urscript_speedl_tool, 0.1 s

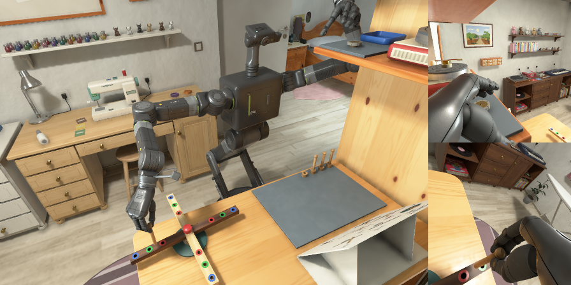R -261 669 521, 2 100 -7, -38 -5 -92, 1, tips 15 37 124, 24 57 126, 6 49 125, -10 43 56, -22 41 51. L 416 168 953, -58 65 -48, -24 43 87, 96, tips 15 12 123, 21 -106 124, 4 -106 125, -13 -107 122, -28 -104 102. Base. Camera 848, -4 55 83, 100 7 0

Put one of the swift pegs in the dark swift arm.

speedl(in_tool([-0.050, 0.041, 0.018, -0.02, 0.02, 0.14]), a=5) # right
rq_move(255) # right
set_thumb([0.000, 0.000, 0.000]) # right
set_index([0.000, 0.000, 0.000]) # right
set_middle([0.000, 0.000, 0.000]) # right
set_ring([0.000, 0.000, 0.000]) # right
set_little([0.000, 0.000, 0.000]) # right
speedl(in_tool([0.000, 0.000, 0.000, 0.00, 0.00, 0.00]), a=5) # left
rq_move(0) # left
set_thumb([0.000, 0.000, 0.000]) # left
set_index([0.000, 0.000, 0.000]) # left
set_middle([0.000, 0.000, 0.000]) # left
set_ring([0.000, 0.000, 0.000]) # left
set_little([0.000, 0.000, 0.000]) # left
set_base([0.000, 0.000, 0.00])
